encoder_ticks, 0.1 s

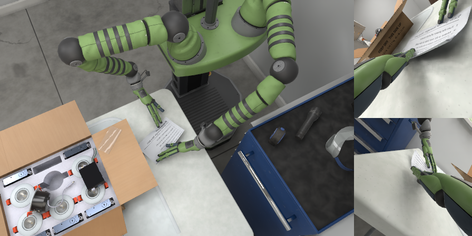R joints 97 62 -12 135 -78 -66 -52, 112 -431 719, 23 -11 -97, 97 12 22, 31, tips 63 122 84, 27 162 113, 4 174 119. L joints -21 100 30 73 -53 4 -46, 434 -380 730, 18 -20 -96, 34 93 -13, 32, tips 63 -122 85, 28 -164 111, 4 -174 118. Torso joints 577. Camera 768 -586 2061, -37 19 -91, 46 89 0
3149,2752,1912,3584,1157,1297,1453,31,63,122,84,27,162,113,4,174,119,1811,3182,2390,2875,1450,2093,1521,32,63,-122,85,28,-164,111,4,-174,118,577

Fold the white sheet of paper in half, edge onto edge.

3137,2747,1914,3591,1192,1314,1442,15,63,122,84,26,160,115,8,165,128,1817,3201,2394,2861,1444,2092,1512,31,63,-122,85,27,-162,113,4,-174,119,577
